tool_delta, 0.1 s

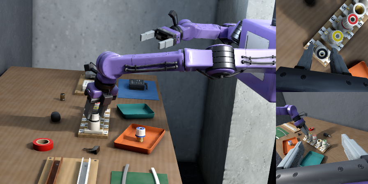R 81 347 1847, -72 16 -67, -69 -13 71, 94. L -109 532 1460, -24 90 36, 83 0 56, 42. Camera 1412, 2 29 96, 100 -7 0

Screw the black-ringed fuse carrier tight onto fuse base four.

R500500500 L507501483501501499500
